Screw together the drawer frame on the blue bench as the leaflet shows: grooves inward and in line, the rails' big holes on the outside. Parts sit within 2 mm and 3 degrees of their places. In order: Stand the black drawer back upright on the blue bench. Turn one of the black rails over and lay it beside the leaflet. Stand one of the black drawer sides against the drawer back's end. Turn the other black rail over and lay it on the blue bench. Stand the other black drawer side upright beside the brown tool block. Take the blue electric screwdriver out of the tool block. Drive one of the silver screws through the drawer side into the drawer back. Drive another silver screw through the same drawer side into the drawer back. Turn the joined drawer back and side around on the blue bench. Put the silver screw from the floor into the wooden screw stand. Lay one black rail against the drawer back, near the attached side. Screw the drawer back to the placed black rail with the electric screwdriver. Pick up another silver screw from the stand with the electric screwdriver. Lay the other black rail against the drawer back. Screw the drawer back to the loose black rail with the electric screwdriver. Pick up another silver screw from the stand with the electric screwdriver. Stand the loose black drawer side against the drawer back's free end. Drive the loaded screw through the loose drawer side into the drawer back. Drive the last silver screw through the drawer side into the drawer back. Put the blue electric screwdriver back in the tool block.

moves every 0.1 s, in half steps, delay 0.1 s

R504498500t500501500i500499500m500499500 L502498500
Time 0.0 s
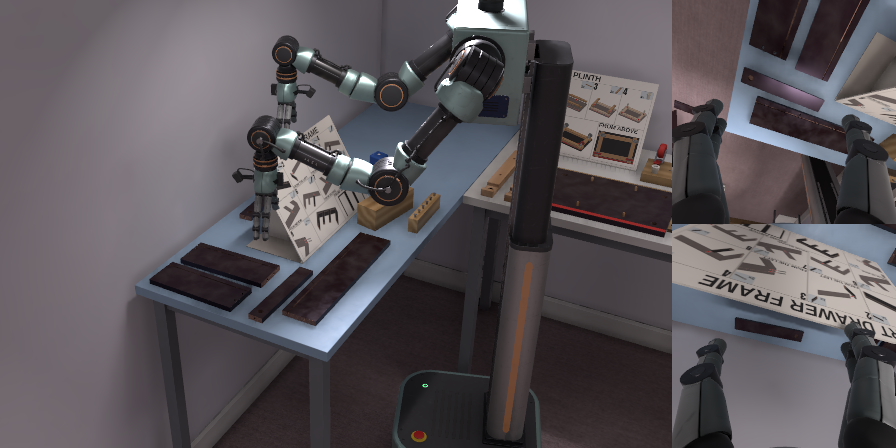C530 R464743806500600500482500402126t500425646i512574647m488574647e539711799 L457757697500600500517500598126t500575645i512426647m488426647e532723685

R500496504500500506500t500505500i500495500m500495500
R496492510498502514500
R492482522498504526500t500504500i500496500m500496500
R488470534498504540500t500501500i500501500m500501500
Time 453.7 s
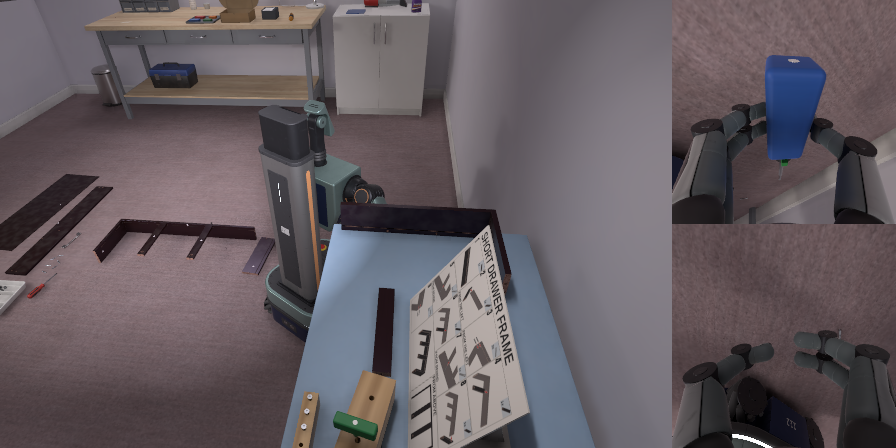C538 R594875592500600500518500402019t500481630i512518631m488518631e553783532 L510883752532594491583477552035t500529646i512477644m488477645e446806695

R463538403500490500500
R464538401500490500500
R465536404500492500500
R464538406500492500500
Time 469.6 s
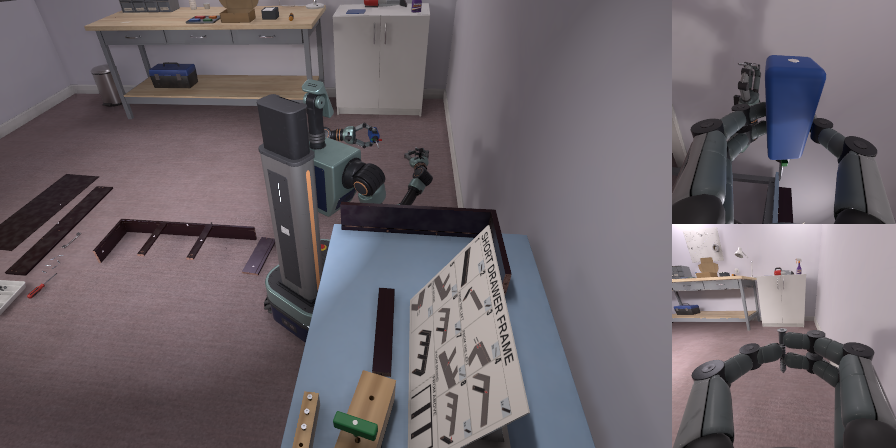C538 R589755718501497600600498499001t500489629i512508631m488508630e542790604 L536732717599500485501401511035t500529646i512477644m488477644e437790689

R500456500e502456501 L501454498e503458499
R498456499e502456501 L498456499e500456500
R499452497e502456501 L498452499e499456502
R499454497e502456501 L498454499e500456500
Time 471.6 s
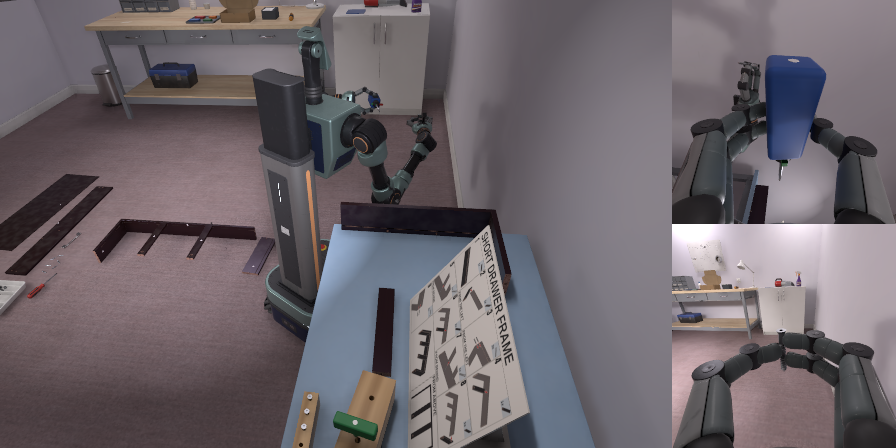C538 R589712718501497600600498499001t500489629i512507630m488508631e541745603 L536689717599500485501401510035t500529646i512477644m488477644e436746688

hold
L500496500
R498496499
hold
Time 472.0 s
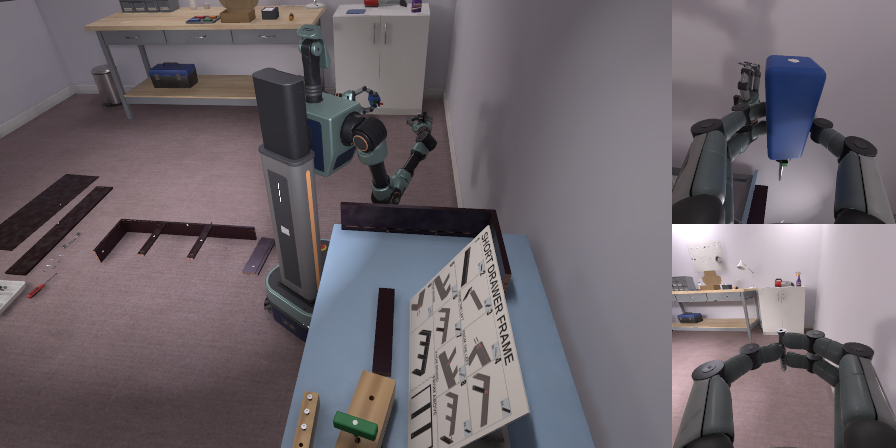C538 R589712718501497600600498499001t500489629i512507630m488508631e541744603 L536689717599500485501401511035t500529646i512477644m488477644e436744687

hold
R499494497i500498499m500497498 L499492497
R501486498e504488501 L499484497e500488500
R501476498e504476501 L499476497e501476498
R498466499e502466501 L499466497e499466497
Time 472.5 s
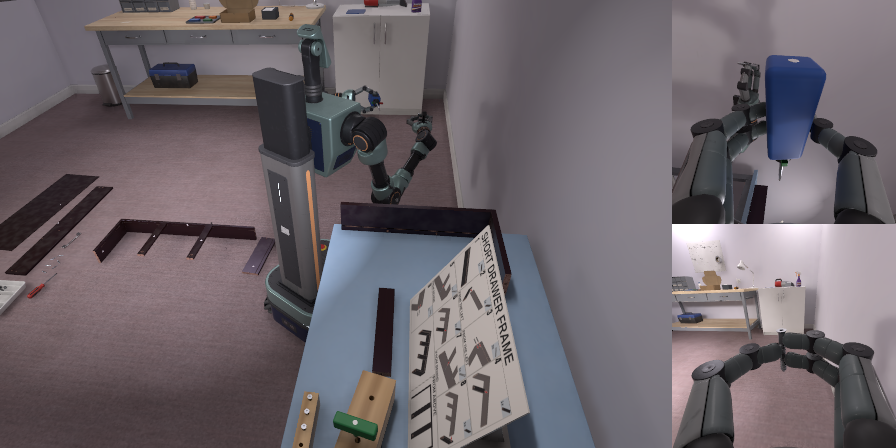C538 R589711718501497600600498499001t500489629i512507630m488508630e541743603 L536688717599500485501401511035t500529646i512477644m488477644e436743688

R496460499e502460501 L499458497e500460500
R498450499e503454503 L498450499e501454503
R499442497e505452504 L498442499e504452508
R499442497e505454504 L499442497e505452508
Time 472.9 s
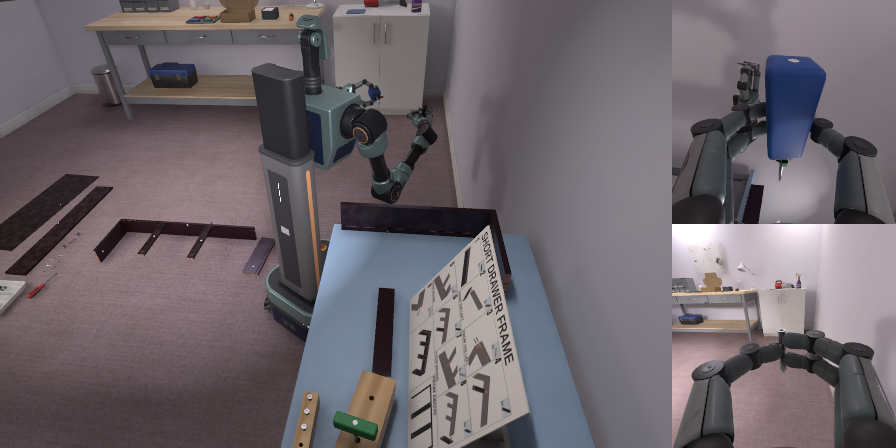C538 R589705718501497600600498499001t500489629i512507630m488508630e541735603 L536681717599500485501401511035t500529646i512477644m488477644e436735688

R499448497e503454503 L499446497e505454504
R499454497e502454501 L499452497e502456501
R499454497e502456501 L498454499e500456500
R498454499e501456503 L499452497e502456501
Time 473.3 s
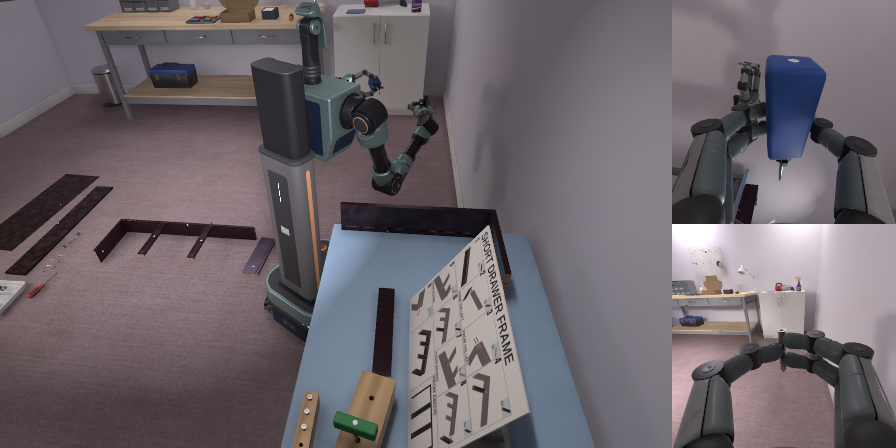C538 R589692718501497600600498499001t500489629i512507630m488508630e542726603 L536669717599500485501401510035t500529646i512477644m488477644e437726689

R498452499e503456503 L499452497e502456501
R498454499e502454501 L499452497e502456501
R499454497e502456501 L498454499e500456500
R499456497e502456501 L498454499e500456500
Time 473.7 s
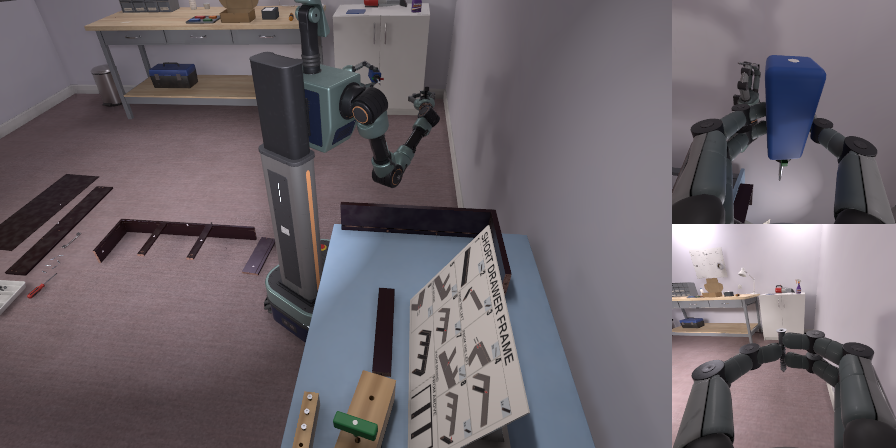C538 R589683718501497600600498499001t500489629i512507630m488508630e542716604 L536660717599500485501401510035t500529646i512477644m488477644e437717689

R499454497e502456501 L499454497e502456501
R499454497e502456501 L499454497e501456498
R499452497e502454501 L499452497e502456501
R499452497e501454503 L499452497e502456501
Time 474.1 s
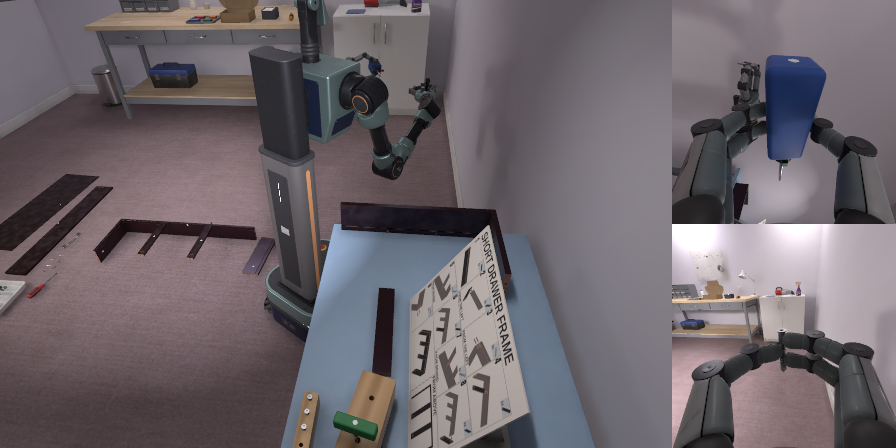C538 R589674718501497600600498499001t500489629i512507630m488508630e542707603 L536651717599500485501401510035t500529646i512477644m488477644e437708689

R498454499e501456503 L499452497e502456501
R498454499e501456503 L499454497e500456500
R498454499e502456501 L498454499e500456500
R499454497e502456501 L497454497e500456500
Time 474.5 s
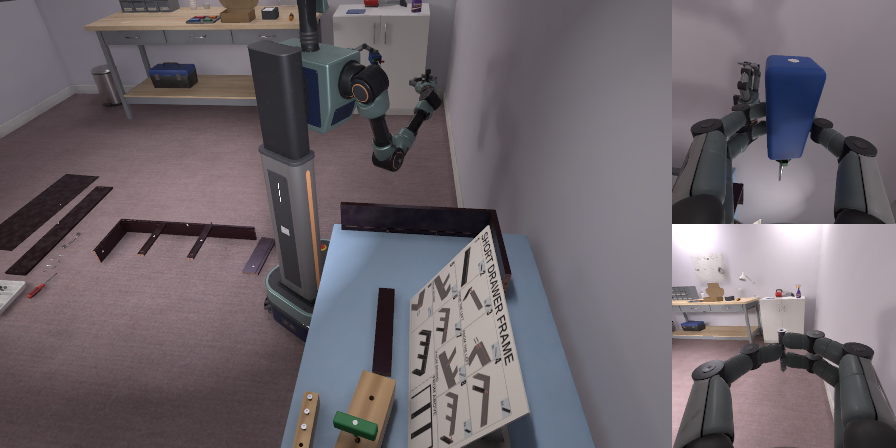C538 R589665718501497600600498499001t500489629i512507630m488508630e542698604 L536641717599500485501401510035t500529646i512477644m488477644e437698688

R499454497e502456501 L497452497e502456501
R497456497e502456501 L499454497e502458501
R497454497e502456501 L498452499e502456501
R499454497e502456501 L498454499e502456501
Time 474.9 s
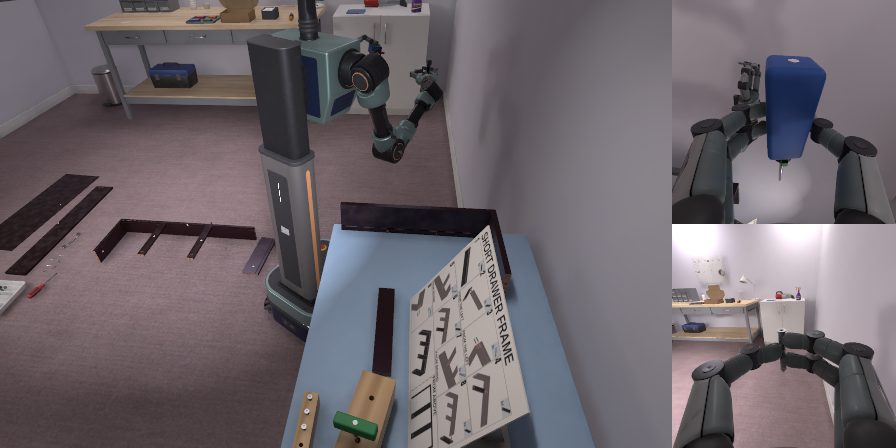C538 R589656718501497600600498499001t500489629i512507630m488508630e542689604 L536633717599500485501401510035t500529646i512477644m488477644e437689688

R499458497e502456501 L499458497e501458498
R498466499e500456500 L499464497e496458492
R498476499e498466499 L499474497e496470492
R499486497 L499486497e498484495
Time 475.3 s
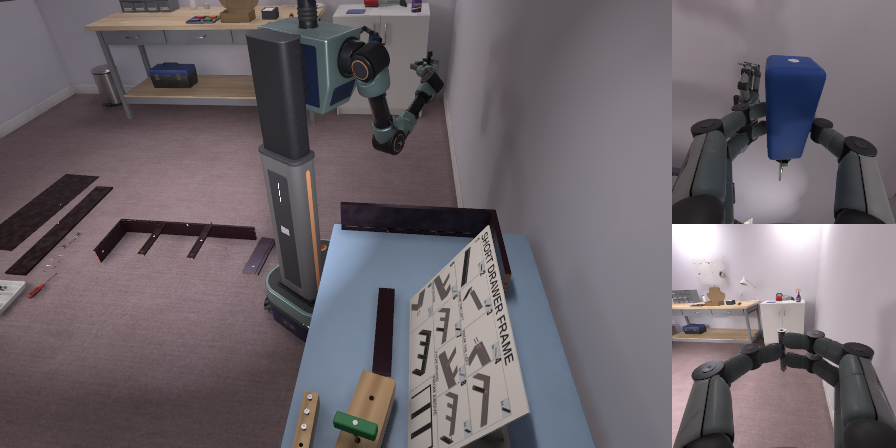C538 R589648718501497600600498499001t500489629i512507630m488508630e541680603 L536624717599500485501401510035t500529646i512477644m488477644e436680688

Le502498501
hold
hold
hold
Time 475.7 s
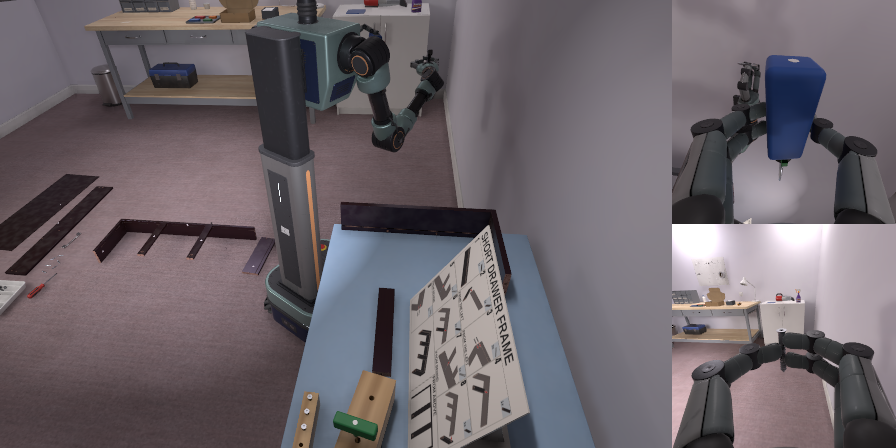C538 R589647718501497600600498499001t500489629i512507630m488508630e541678603 L536623717599500485501401511035t500529646i512477644m488477644e436679687

hold
B498500497
B492501490
L497496497 B484501479
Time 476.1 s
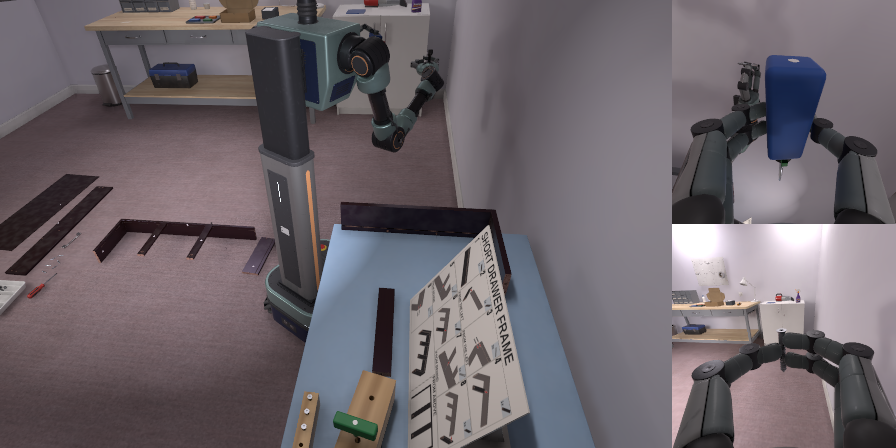C538 R589646718502497600600498498001t500489629i512507630m488508630e541678603 L536623717599500485501401511035t500529646i512477644m488477644e436679687

B475502467
B466503456
B458505446
B452506438
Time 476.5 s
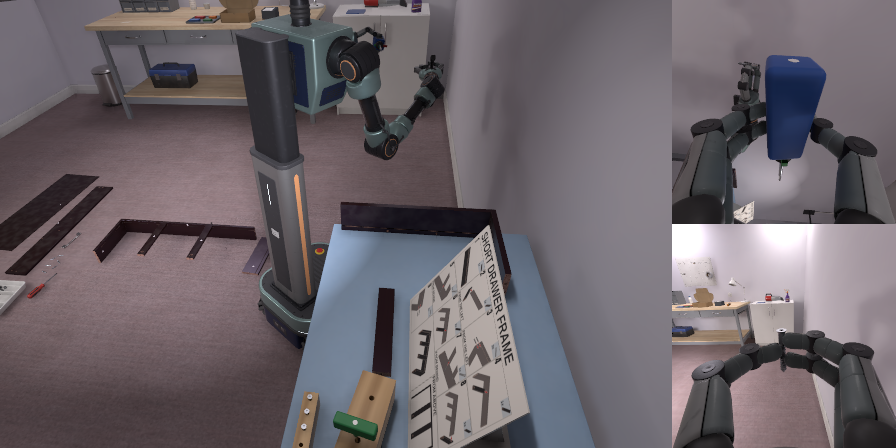C538 R592647696512497599599498488001t500489629i512507630m488508630e533678589 L539623701597500474502401510035t500529646i512477644m488477644e435679683

B446507430
B443507426
B441508422
B438509418
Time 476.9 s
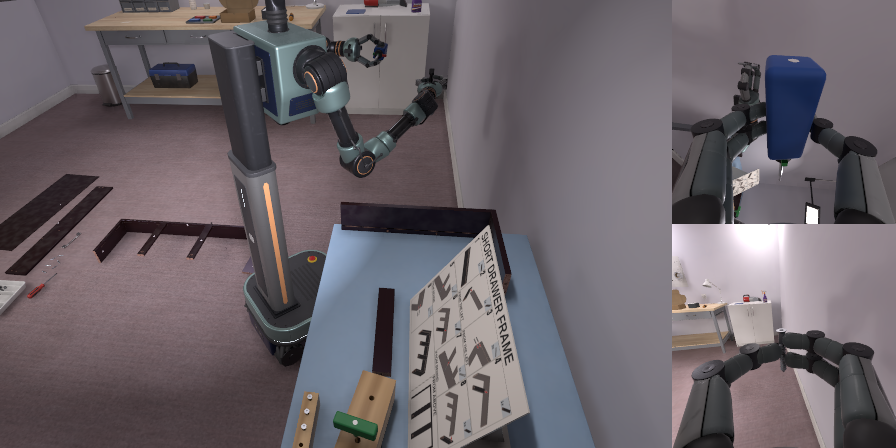C538 R588646654532497595595498468001t500489629i512507630m488508630e511678563 L537623669589500455504401510035t500529646i512477644m488477644e433679674

B438509418
B439508419
B441508422
B445507428
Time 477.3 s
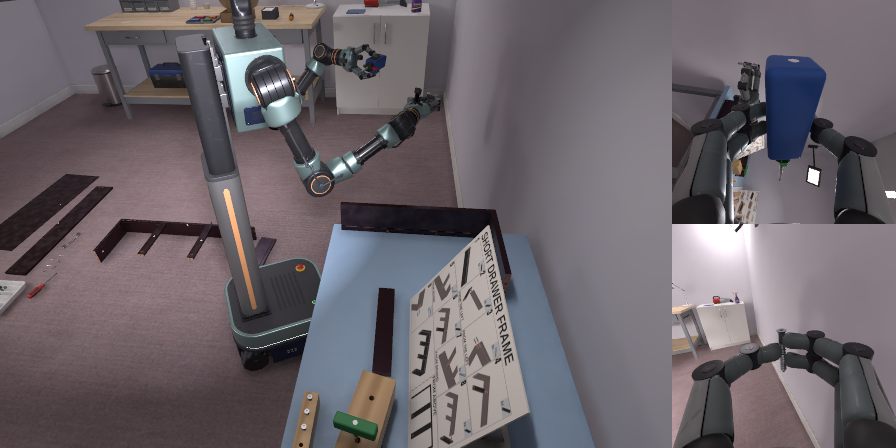C538 R574646607553497584584498446001t500489629i512507630m488508630e478678537 L529623634576500435506401508035t500529646i512477644m488477644e429679663

B450506434
B454505439
B461505449
B468504458
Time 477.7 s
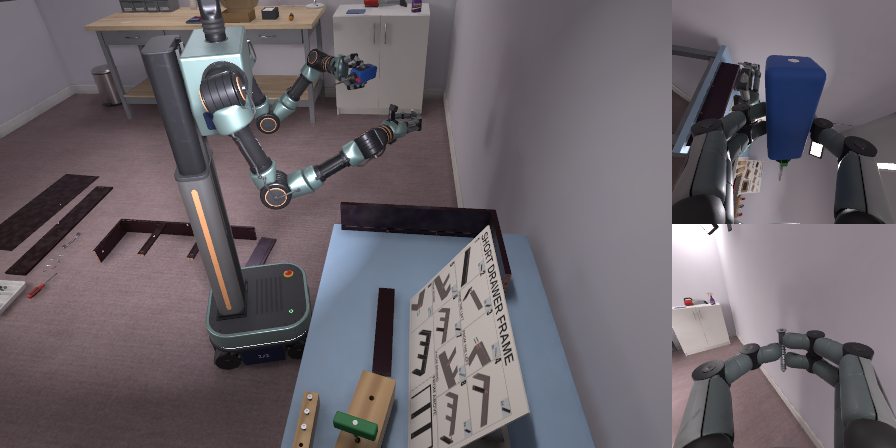C538 R556646573568497573573498432001t500489629i512507630m488508630e447678522 L516623609563500422508401507035t500529646i512477644m488477644e423678655

B478502470
B486501482
B494499491
B502495493
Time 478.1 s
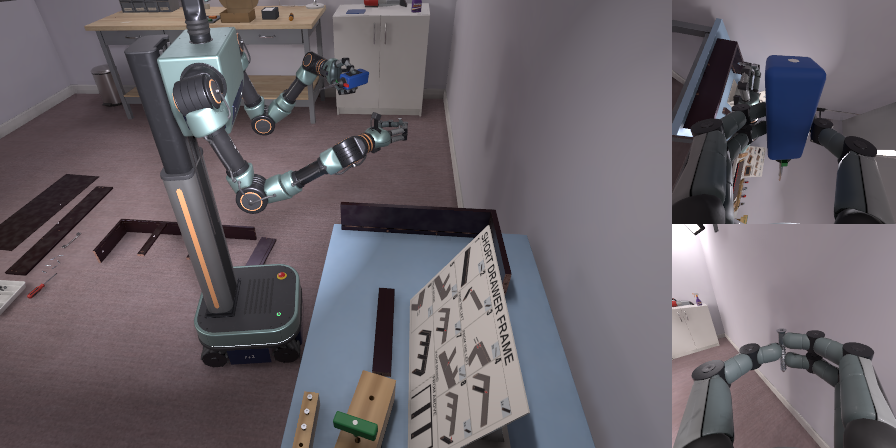C538 R546646561574497567567498426001t500489629i512507630m488508630e430678518 L509623599557499418508401506035t500529646i512477644m488477644e419678652

B506487485
B509478473
R497498490 B511470462
B514462453
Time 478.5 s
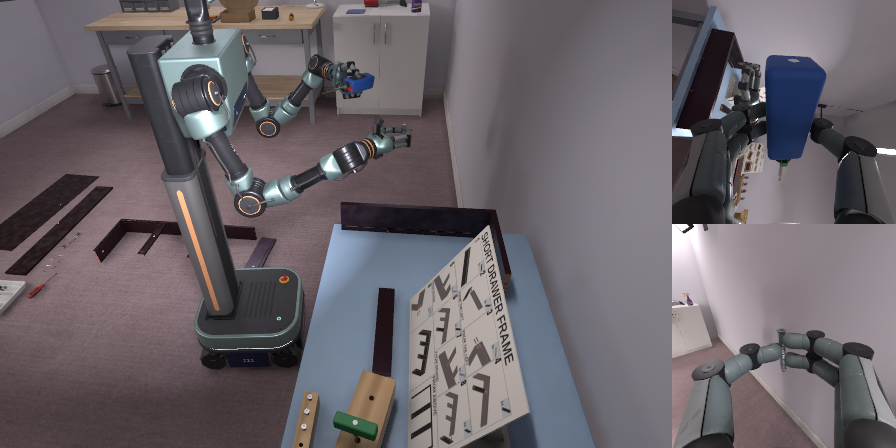C538 R548646547578498563563498422001t500489629i512507630m488508630e429678511 L514623588552499415509401506035t500529646i512477644m488477644e425678646

B516454443
B518447435
B519443429
B520438423
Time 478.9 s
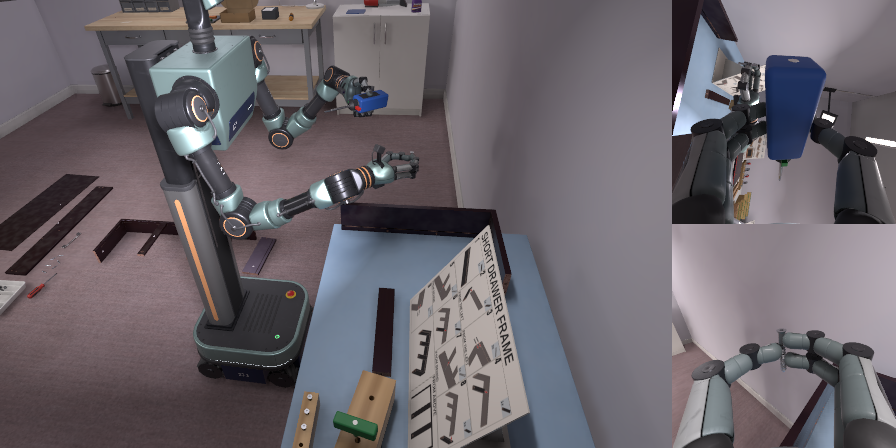C538 R547646500587497549549498413001t500489629i512507630m488508630e425678487 L520623546537499407510401504035t500529646i512477644m488477644e441679621

B520435419
B521434418
B521434418
B521434417
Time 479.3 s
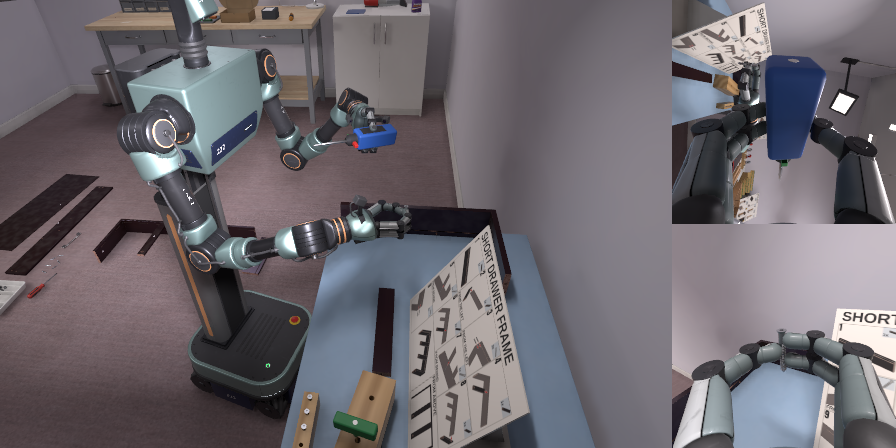C538 R533647437596497528528498404001t500489629i512507630m488508630e411678454 L517623488514500401510401502035t500529646i512477644m488477644e458679581

B520436420
B520440425
B519445430
B517451437
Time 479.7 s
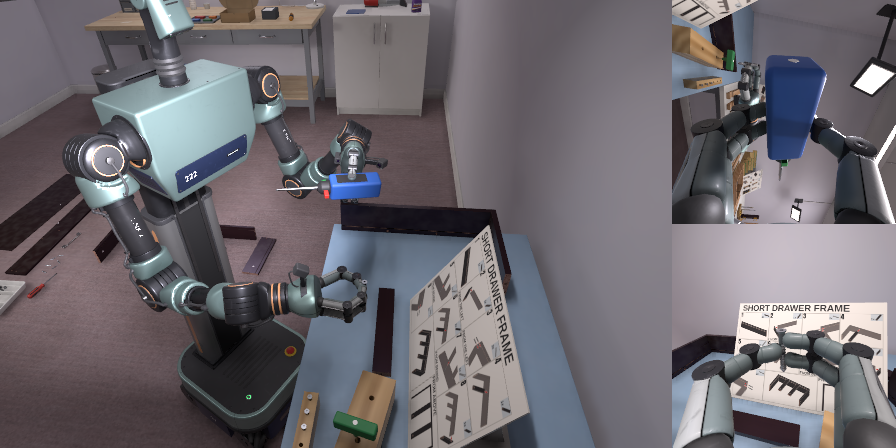C538 R506647380600497505505499400001t500489629i512507630m488508630e390678425 L501623433491500400510401499035t500529646i512477644m488477644e465679537

B515456445
B513463454
L500496506 B510471464
B508480474
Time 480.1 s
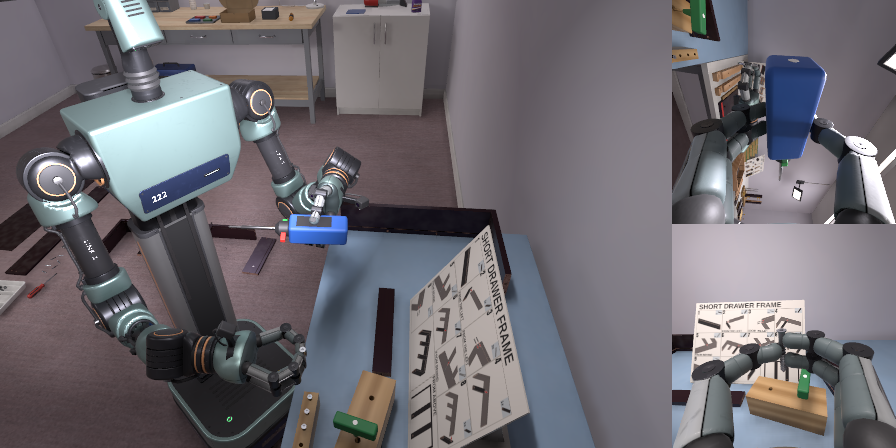C538 R480646347599497490490499400001t500489629i512507630m488508630e372678407 L484623400476500403510401498035t500529646i512477644m488477644e464679506

B505489485
hold
hold
hold
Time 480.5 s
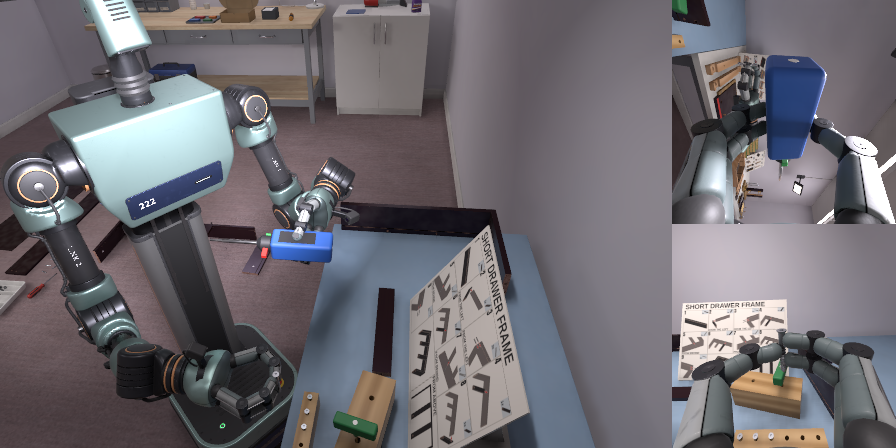C538 R474646340599497486486499401001t500489629i512507630m488508630e366678402 L479623393473500404510401497035t500529646i512477644m488477644e463678496

hold
hold
hold
hold
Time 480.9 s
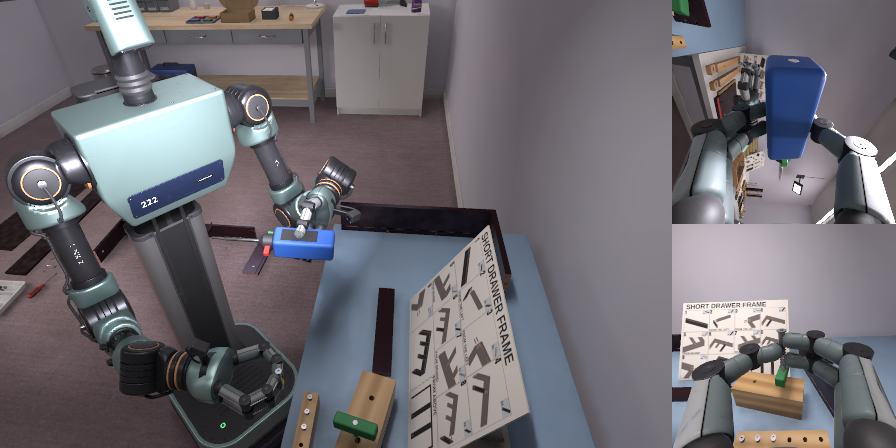C538 R474646340599497486486498401001t500489629i512507630m488508630e366678403 L480623393473500404510401498035t500529646i512477644m488477644e463678496

hold
hold
R499512497
R501530492
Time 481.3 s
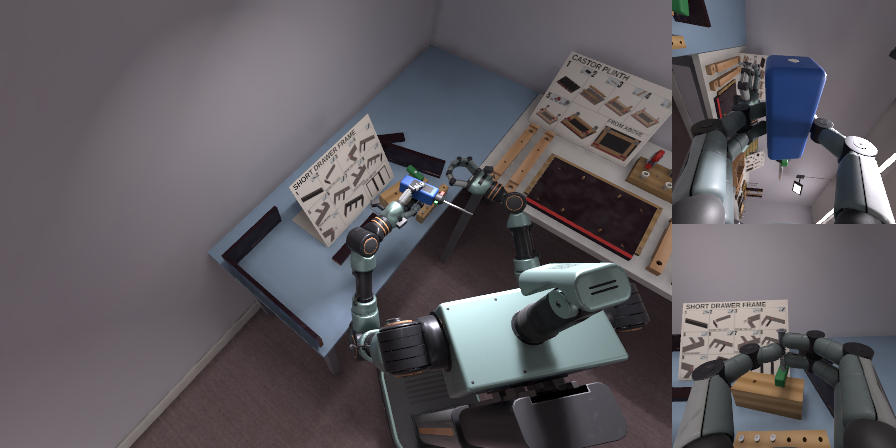C561 R584751440423497564564498577001t500489629i512507630m488508630e642783330 L551728398574500567493401507035t500529646i512477644m488477644e511783302

R505556515
R508576521
R509594525
R509596525
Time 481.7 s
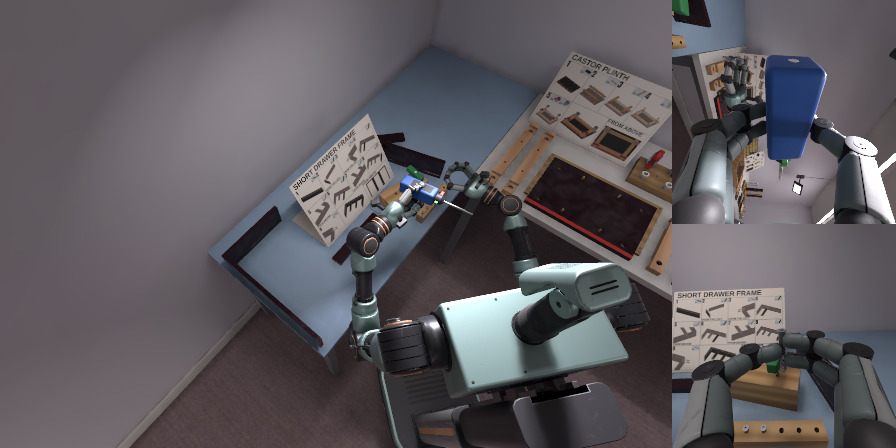C561 R585762443423497564564498577001t500489629i512507630m488508630e644783330 L551728398574500567493401508035t500529646i512477644m488477644e511783302

R507588523
R505576515
R504564507500502498500
R502550502
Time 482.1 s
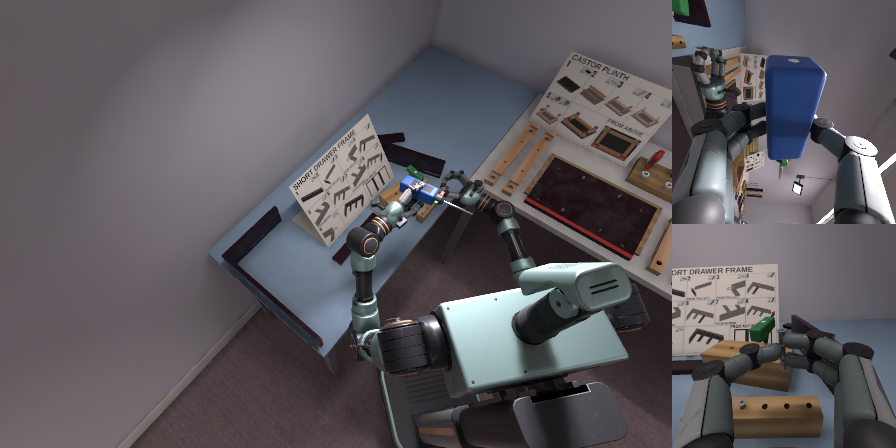C561 R586783449423497564564499577001t500489629i512507630m488508630e644782332 L551728398574500567493401508035t500529646i512477644m488477644e511783302

R500542498
R500538498
R500526498
R500516498
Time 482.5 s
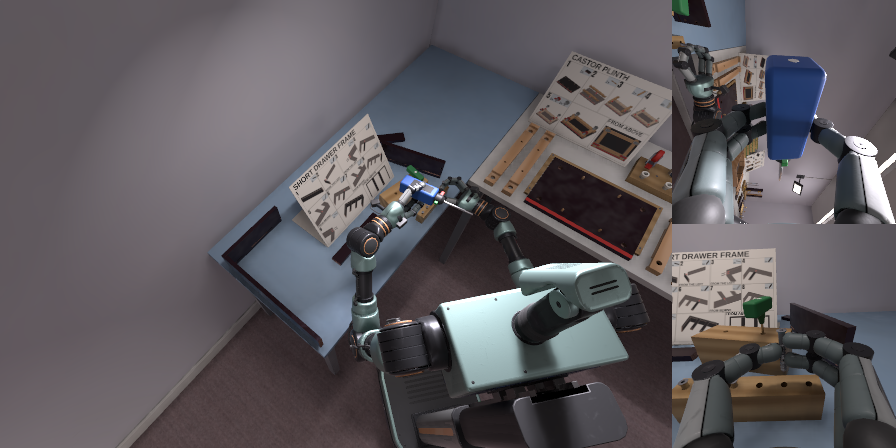C561 R586792449424498565565498576001t500489629i512507630m488508630e643782333 L551728398574500567493401508035t500529646i512477644m488477644e511783302

hold
R502500498
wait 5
R501496496
hold
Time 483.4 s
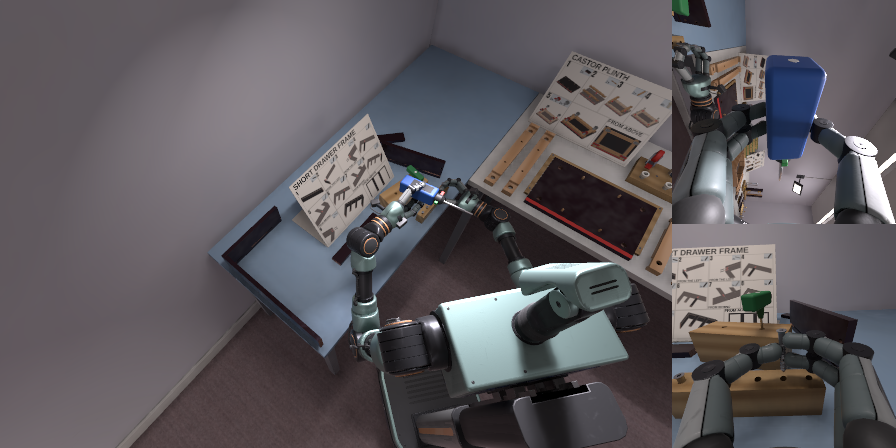C561 R586793449424498565565498576001t500489629i512507630m488508630e643782333 L551728398574500567493401508035t500529646i512477644m488477644e511783302

hold
hold
R499500496
R499504496
R499506496
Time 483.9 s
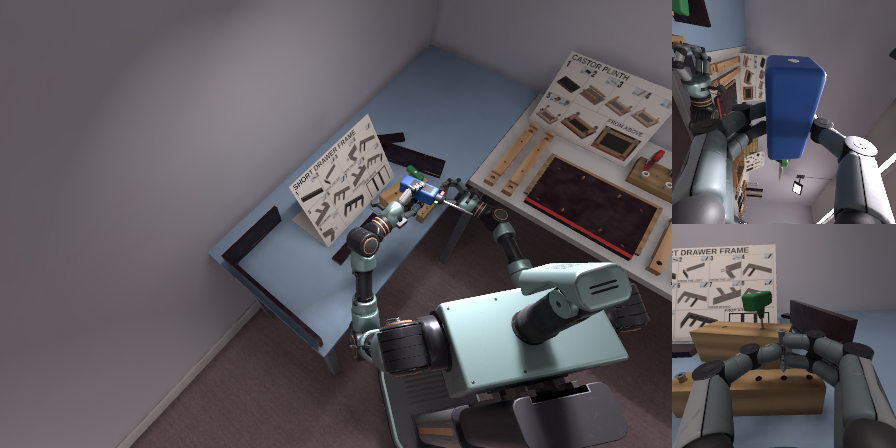C561 R586794449424498565565498576001t500489629i512507630m488508630e643782333 L551728398574500567493401508035t500529646i512477644m488477644e511783302

R501506496
R502506498
R502506498
R500502498
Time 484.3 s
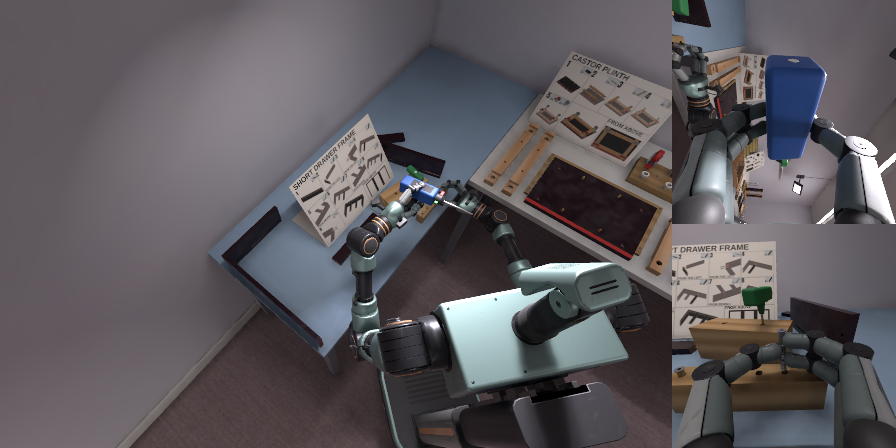C561 R587795448424498565565498576001t500489629i512507630m488508630e643782333 L551728398574500567493401508035t500529646i512477644m488477644e511783302

R500504498
R500504498
R502506498
R502504498
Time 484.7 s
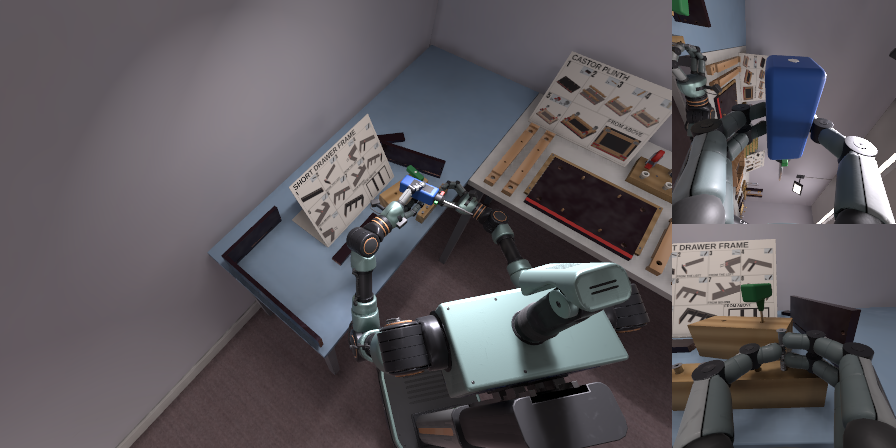C561 R586797448424498565565498576001t500489629i512507630m488508630e643782333 L551728398574500567493401508035t500529646i512477644m488477644e511783302

R502504498
R500502498
hold
hold
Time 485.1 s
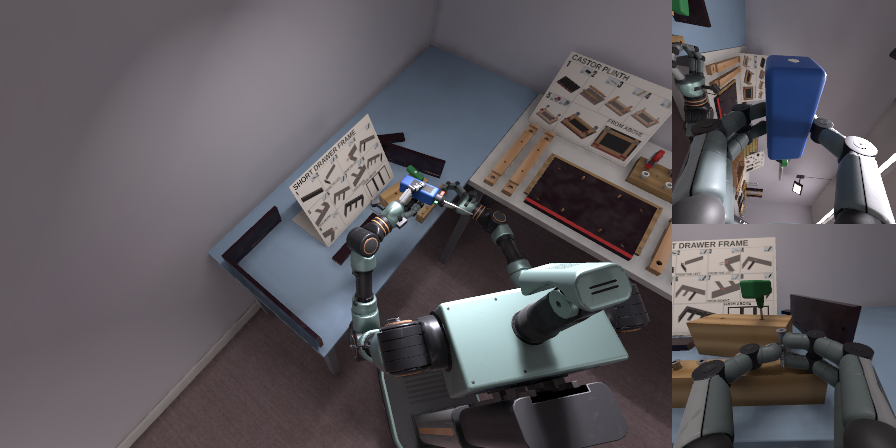C561 R586798448424498565565498576001t500489629i512507630m488508630e643781334 L551728398574500567493401508035t500529646i512477644m488477644e511783302

hold
R502500498
R502502498
hold
R500500498
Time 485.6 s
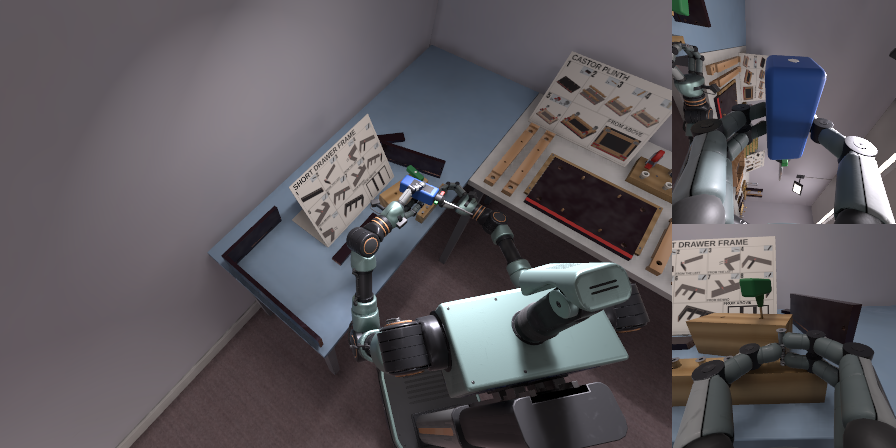C561 R587798448424498565565498576001t500489629i512507630m488508630e643781334 L551728398574500567493401508035t500529646i512477644m488477644e511783302

hold
Rt500502500i500499500m500498499
Rt500501500m500499500
Rt500499500i500501500m500501500
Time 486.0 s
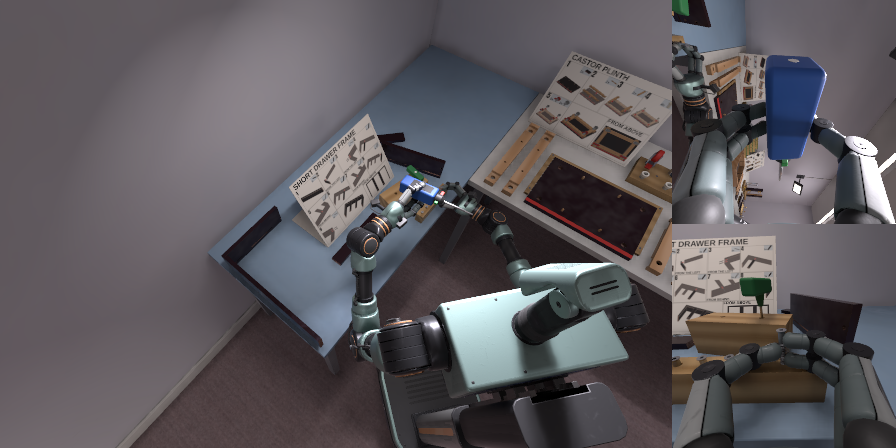C561 R586799448424498565565498576001t500489630i512507630m488507630e643781334 L551728398574500567493401507035t500529646i512477644m488477644e511783302

Rt500498500i500502500m500502500
Rt500496500i500504500m500504500
Rt500495500i500505500m500505500
Rt500491500i500511500m500513500
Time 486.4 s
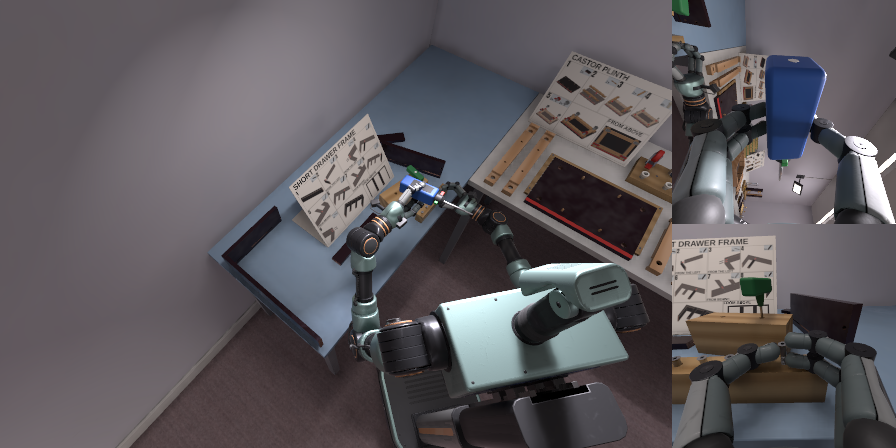C561 R586799448424498565565498576006t500486630i512510630m488509630e643781334 L551728398574500567493401508035t500529646i512477644m488477644e511783302

Rt500493500m500514500
Rm500513500
Rm500509500
hold
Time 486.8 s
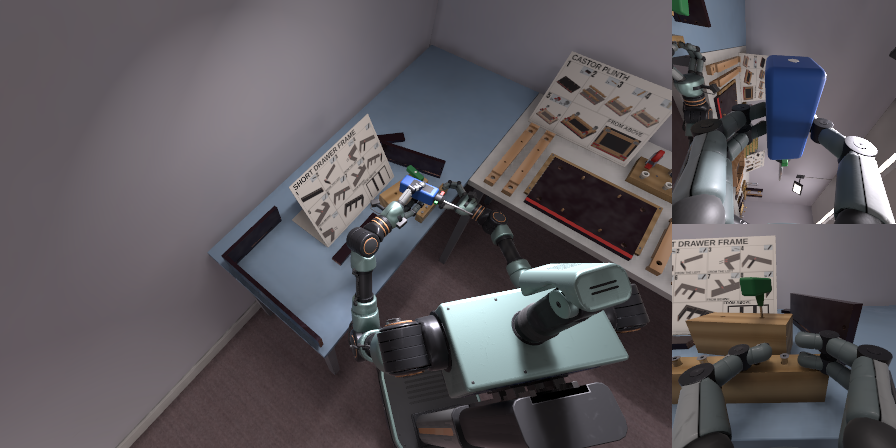C561 R586799448424498565565498576023t500479630i512519630m488521630e643781334 L551728398574500567493401508035t500529646i512477644m488477644e511783302

Rm500503501
Rm500501501
Rm500499501
Rm500497501
Rm500496500
Rm500496500
Rm500496500
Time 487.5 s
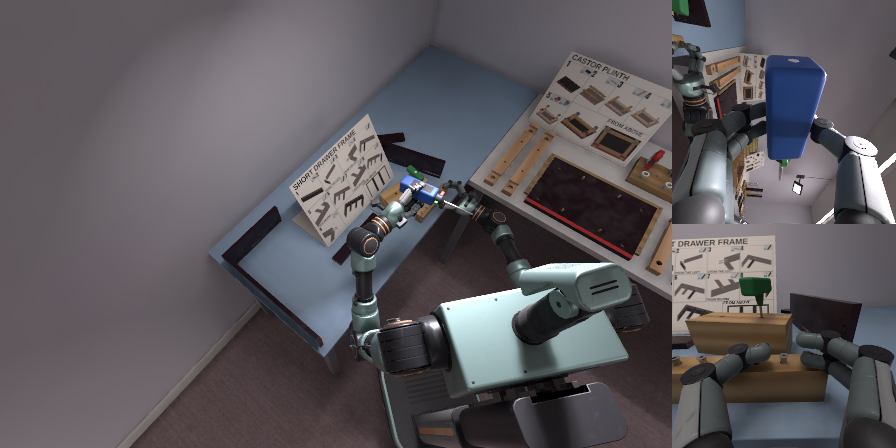C561 R587799449424498565565498576026t500479630i512520630m488524631e643781334 L551728398574500567493401508035t500529646i512477644m488477644e511783302

Rm500496500
hold
Rm500497499
hold
Rm500498499
L500498500500500502500
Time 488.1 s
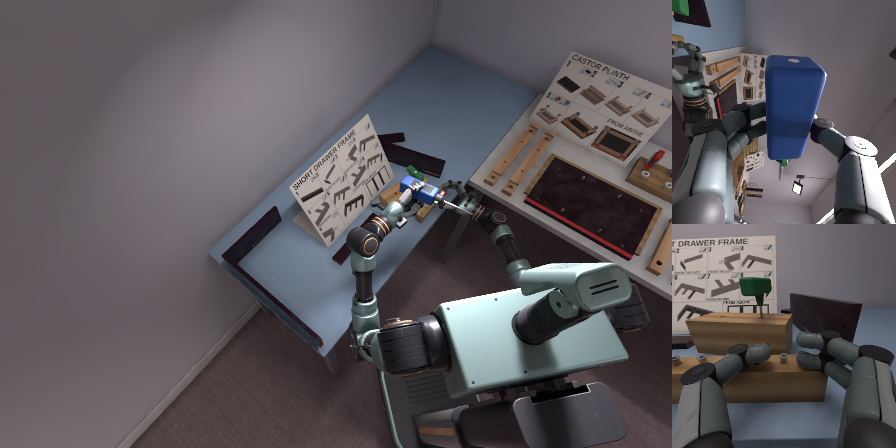C561 R586799449424498565565498576024t500479630i512520630m488520631e643781334 L551728398574500567493401508035t500529646i512477644m488477644e511783302

R502492498 L499504513506500507500
R502484498 L496512531513502516500
R505474495 L496526558525506532500
R510464490m500501500 L498536580536508546500
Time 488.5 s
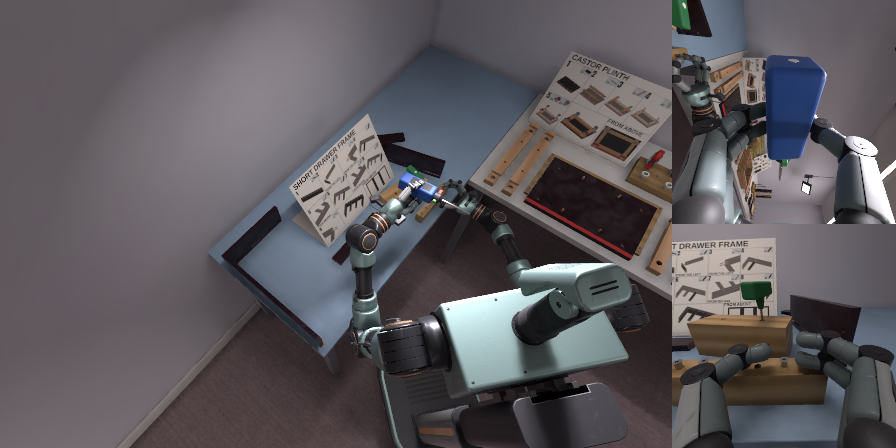C561 R587797448424498565565498576023t500479630i512520630m488519630e643781334 L550730403575501566501400501035t500529646i512477644m488477644e511783304

R521454481 L505542591546514552500
R530448475 L513542589548518555500
R534448468 L522540583552524554500
R534452468 L530534575556528554500
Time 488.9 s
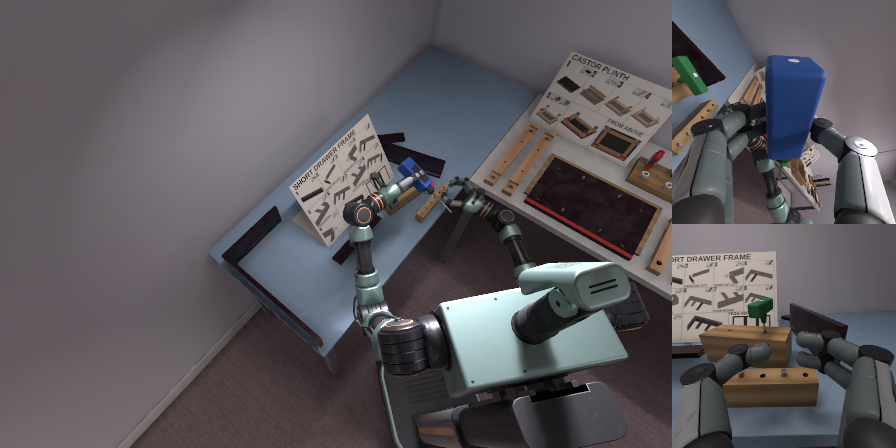C561 R591788445424498565565498576024t500479630i512520630m488520630e647783329 L552739422580510559535412468035t500529646i512477644m488477644e516778319

R528464476 L538528564557530547500
R519474484 L546524554558534545500
R508486490 L552520542558536541500
L558514533559538537500
